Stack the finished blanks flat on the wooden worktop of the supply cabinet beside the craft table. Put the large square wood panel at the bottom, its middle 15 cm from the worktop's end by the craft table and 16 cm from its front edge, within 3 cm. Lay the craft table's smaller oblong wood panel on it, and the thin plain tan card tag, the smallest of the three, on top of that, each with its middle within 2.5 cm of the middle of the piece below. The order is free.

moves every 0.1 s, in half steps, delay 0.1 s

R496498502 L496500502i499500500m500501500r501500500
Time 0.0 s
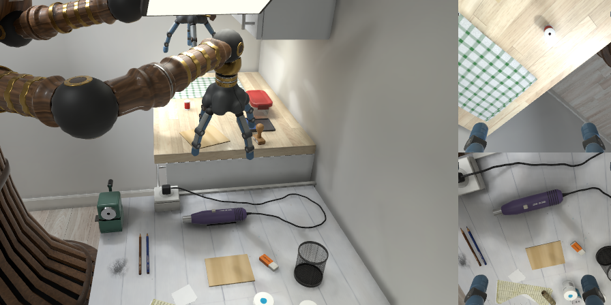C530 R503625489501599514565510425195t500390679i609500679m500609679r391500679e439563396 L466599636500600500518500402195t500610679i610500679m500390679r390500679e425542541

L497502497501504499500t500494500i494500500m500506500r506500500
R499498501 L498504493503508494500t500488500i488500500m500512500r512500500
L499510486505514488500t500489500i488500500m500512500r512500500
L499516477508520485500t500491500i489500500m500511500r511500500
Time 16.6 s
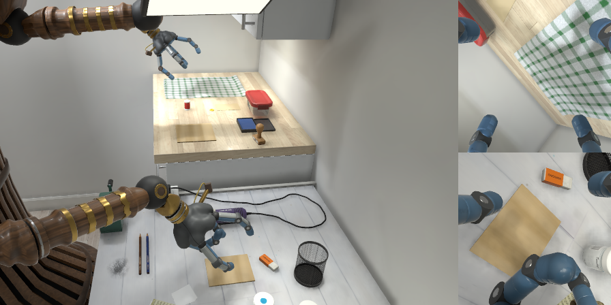C530 R505685432564576512518500402099t500440679i585500679m500560679r526500613e383612356 L453626674572568489431569478154t500587679i587500679m500413679r413500679e430556585

L486492555498500487500e483486563
R499500499 L492494530500500494500e490500534
hold
R499498499 L497498500501498499500
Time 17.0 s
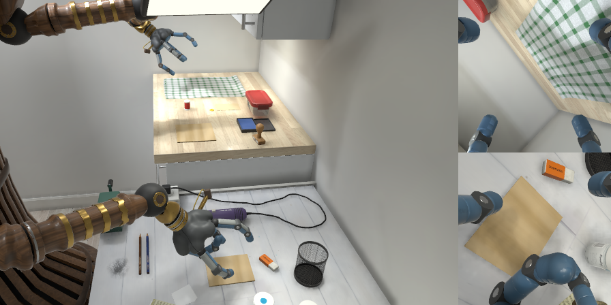C530 R505687430565575512518500402099t500440679i585500679m500560679r526500613e382613355 L450624687579560488439576477154t500587679i587500679m500413679r413500679e425552601

hold
hold
hold
R499516501
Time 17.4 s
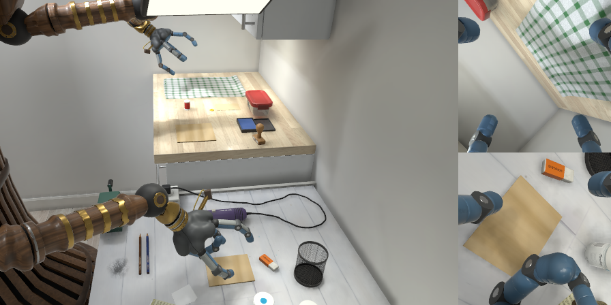C530 R506687430565575512518500402099t500440679i585500679m500560679r526500613e382613355 L450624687579560489439576477154t500587679i587500679m500413679r413500679e425552601

R500536500
R500544500
R499540499
R497530500
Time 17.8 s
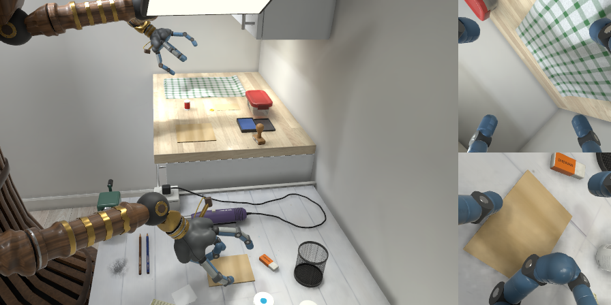C530 R506695430564576512518500402099t500440679i585500679m500560679r526500613e382616357 L450624687579560489439576477154t500587679i587500679m500413679r413500679e425552601

R497520500
R497516500
R497512500
R497510500t500499500
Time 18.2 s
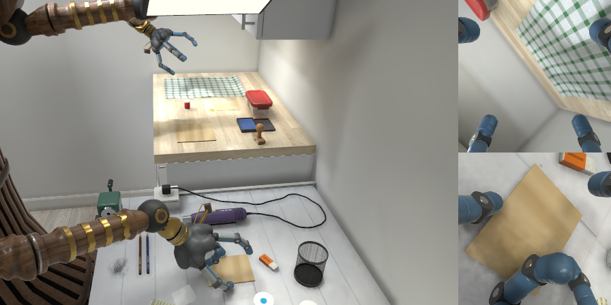C530 R506699430565575512518500402099t500441679i585500679m501560679r526500613e381620359 L450624687579560489439576477154t500587679i587500679m500413679r413500679e426552600

Rm498500500
Rt500498500m496500500
Rm495500500
Rt500497500m493500501
R499502499499500501500m492500501
R497498500
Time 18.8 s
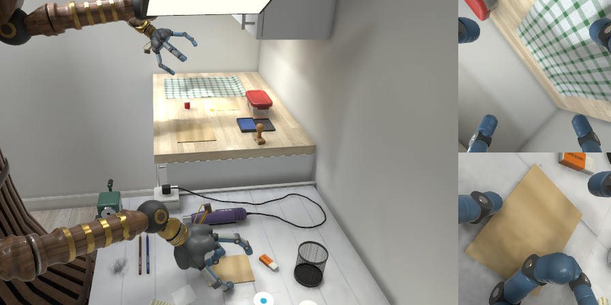C530 R506700430565575512518500402099t500440678i585500679m501560678r526500613e381620359 L450624687579560489439576477154t500587679i587500679m500413679r413500679e426552601

R499496501t500501501m498501500
Rm498501500
Rt500502500m499502499
hold
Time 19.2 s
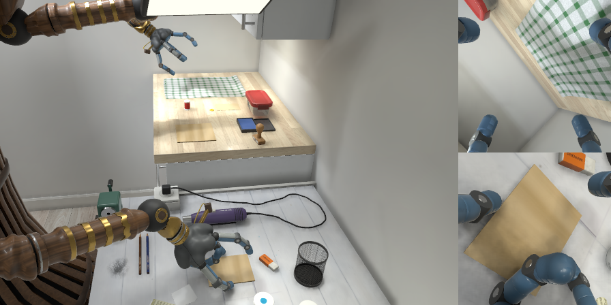C530 R506699430565575512518500402100t500440679i585500679m500560679r526500613e381620359 L450624687579560489439576477154t500587679i587500679m500413679r413500679e426552601

hold
Rm500501500
R499498499m500499501
Rm501498501
R499498499m501498502
Rm501498501
hold
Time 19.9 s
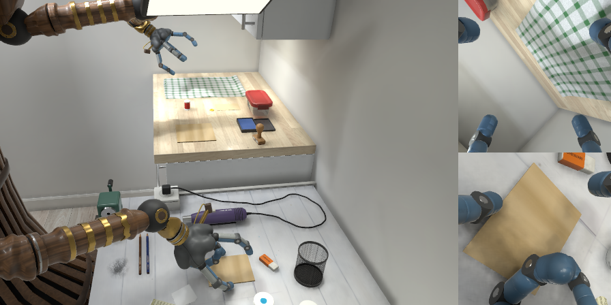C530 R506699430565575512518500402099t500440679i585500679m501559680r526500613e381620358 L450624687579560489439576477154t500587679i587500679m500413679r413500679e426552600

Rm500499499
Rt500518501m499488500
Rm499489501
Rt500518500m499490501
Rt500519498m498489500
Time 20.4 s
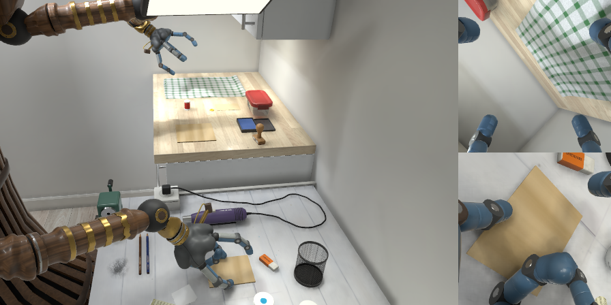C530 R506699430565575512518500402078t500454680i585500679m501552681r526500613e381620358 L450624687579560489439576477154t500587679i587500679m500413679r413500679e426552601

Rt500521496m497487499
Rt500524493
Rt500526489
R499504499t500524487
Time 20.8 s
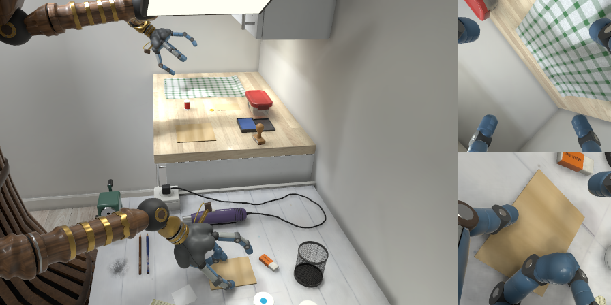C530 R506699430565575512518500402076t500463681i585500679m502559684r526500613e381620358 L450624687579560489439576477154t500587679i587500679m500413679r413500679e426552601

Rt500519489
hold
hold
hold
R499494499
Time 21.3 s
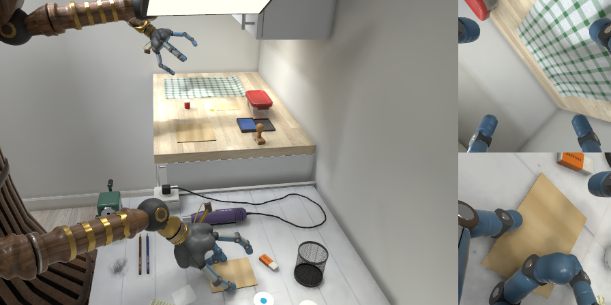C530 R506699430565575511518499402076t500468677i585500679m503564684r526500613e381620359 L450624687579560489439576477154t500587679i587500679m500413679r413500679e426552600

R499482499
R497466500
R497456503
R499460501
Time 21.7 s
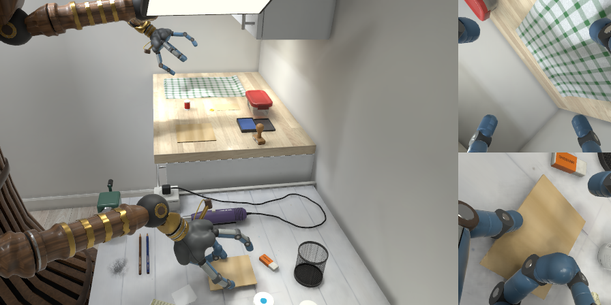C530 R506694430565575512518500402076t500468677i585500679m498565685r526500613e381617357 L450624687579560489439576477154t500587679i587500679m500413679r413500679e426552600

R500470500
R499482501
hold
hold
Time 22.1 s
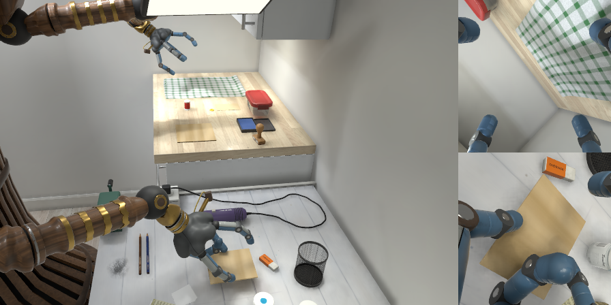C530 R506689430564576512518500402076t500468677i585500679m498565685r526500613e382614356 L450624687579560489439576477154t500587679i587500679m500413679r413500679e426552601

hold
R496480504
R495460512
R492442530
R487432550
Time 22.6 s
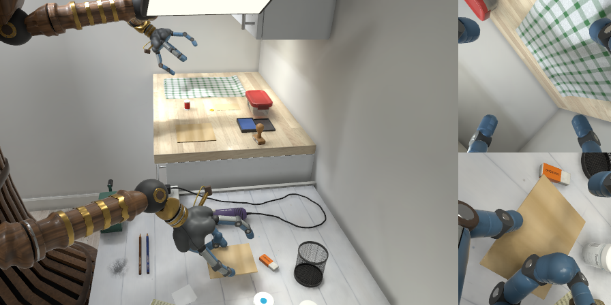C530 R505683432565575512518500402076t500468677i585500679m498565685r526500613e382612355 L450624687579560489439576477154t500587679i587500679m500413679r413500679e426552601

R482426565
R483424573
R483426576
R481428577
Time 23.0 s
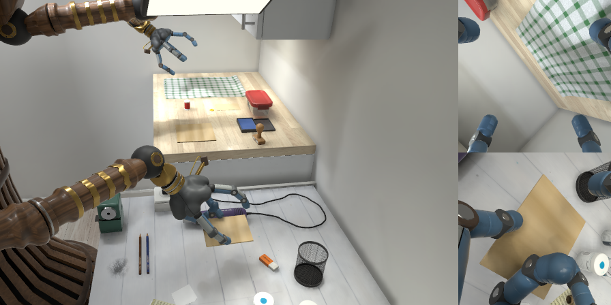C530 R502667446565575512518500402076t500468677i585500679m498565685r526500613e389608356 L450624687579560489439576477154t500587679i587500679m500413679r413500679e426552600

R480434582
R479442586
R478456593500502500500
R475468599
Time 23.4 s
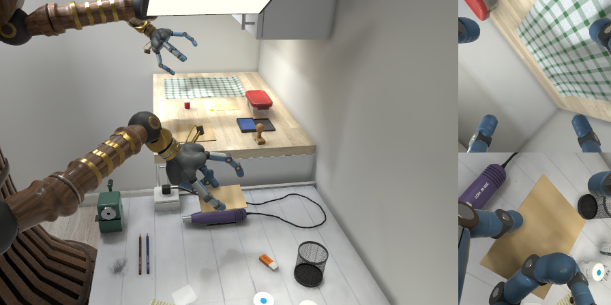C530 R497654464565575512518500402076t500468677i585500679m498565685r526500613e401604362 L450624687579560489439576477154t500587679i587500679m500413679r413500679e426552600

R476482602
R474494603
R474498603
R473500602
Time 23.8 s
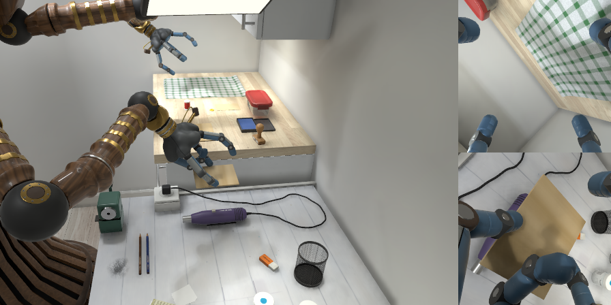C530 R492651487564576511517500401076t500468677i585500679m498565685r526500613e417606377 L450624687579560489439576477154t500587679i587500679m500413679r413500679e426552600

R474502600
R473502602
R474502603e552516601
R476500602e548510600
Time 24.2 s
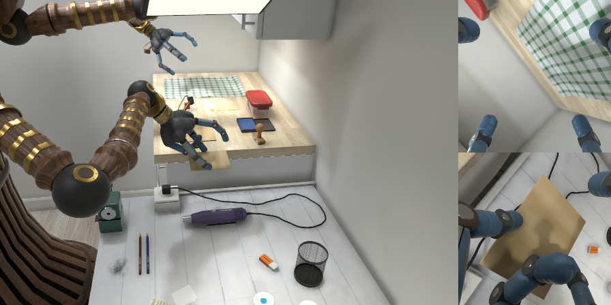C530 R486651510564576511517500401076t500468677i585500679m498565685r526500613e431609396 L450624687579560489439576477154t500587679i587500679m500413679r413500679e426552600

R474500600e555474598
R474502600e560442600
R474500600e551448605
R471500601e541452610
